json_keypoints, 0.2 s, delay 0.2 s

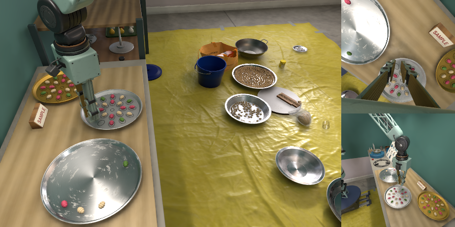R 606 731 78, 0 1 -100, 83 56 1, 21. Camera -52 538 658, 73 -8 -68, -11 -99 0
{"arm": {"points": [605.3, 729.5, 198.0, 588.7, 719.3, 77.8, 622.9, 742.3, 78.2]}}

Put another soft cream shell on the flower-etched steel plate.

{"arm": {"points": [510.6, 714.0, 204.5, 495.3, 700.9, 84.4, 526.5, 727.9, 84.6]}}
